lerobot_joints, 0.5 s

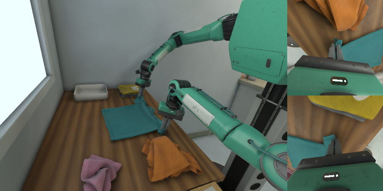R joints 64 62 -97 101 65 -55 97, 540 -371 830, 17 5 -98, -75 -64 -16, 3. L joints 36 18 -69 104 32 -94 146, 465 -2 830, 16 -5 -99, 95 -26 17, 4. Torso joints 739. Base. Camera 661 508 1227, -15 -90 -41, -99 13 8
{"right_j1.pos": 63.9, "right_j2.pos": 62.2, "right_j3.pos": -96.8, "right_j4.pos": 100.8, "right_j5.pos": 65.1, "right_j6.pos": -54.6, "right_j7.pos": 96.8, "right_grip.pos": 3, "left_j1.pos": 35.8, "left_j2.pos": 17.8, "left_j3.pos": -69.2, "left_j4.pos": 104.2, "left_j5.pos": 32.1, "left_j6.pos": -93.8, "left_j7.pos": 145.5, "left_grip.pos": 4, "t1.pos": 739.5, "forward.pos": 0.0, "left.pos": 0.0, "turn_left.pos": 0.0}

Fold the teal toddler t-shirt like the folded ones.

{"right_j1.pos": 64.2, "right_j2.pos": 59.9, "right_j3.pos": -98.6, "right_j4.pos": 98.8, "right_j5.pos": 64.8, "right_j6.pos": -55.8, "right_j7.pos": 97.6, "right_grip.pos": 0, "left_j1.pos": 35.7, "left_j2.pos": 16.9, "left_j3.pos": -69.2, "left_j4.pos": 101.2, "left_j5.pos": 33.6, "left_j6.pos": -93.8, "left_j7.pos": 144.3, "left_grip.pos": 1, "t1.pos": 739.6, "forward.pos": 0.0, "left.pos": 0.0, "turn_left.pos": 0.0}
